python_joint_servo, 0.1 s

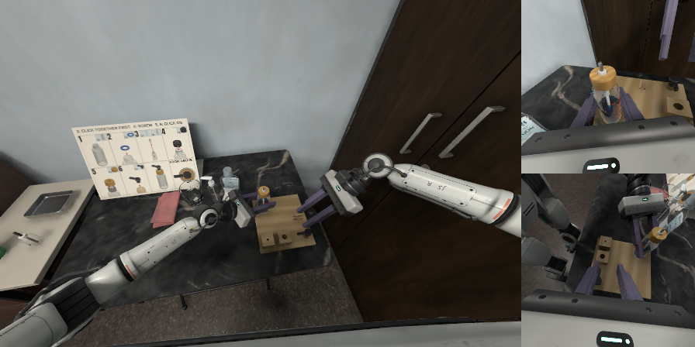R joints 52 58 -71 99 -76 63 -70, 414 -165 833, -8 60 -80, 99 14 1, 42. L joints 28 23 -59 82 -112 20 -35, 527 -59 775, 47 -77 -44, -85 -52 0, 47. Torso joints 381. Base. Head -4 48. Camera 149 -5 1349, 67 -4 -74, -7 -100 0
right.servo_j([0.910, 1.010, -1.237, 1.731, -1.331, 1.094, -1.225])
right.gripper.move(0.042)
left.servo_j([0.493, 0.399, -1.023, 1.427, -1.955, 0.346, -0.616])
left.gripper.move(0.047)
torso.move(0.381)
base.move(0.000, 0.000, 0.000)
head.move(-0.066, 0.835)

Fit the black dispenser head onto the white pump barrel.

right.servo_j([0.893, 1.011, -1.247, 1.683, -1.311, 1.160, -1.381])
left.servo_j([0.493, 0.399, -1.023, 1.426, -1.953, 0.344, -0.618])
left.gripper.move(0.041)
head.move(-0.066, 0.834)
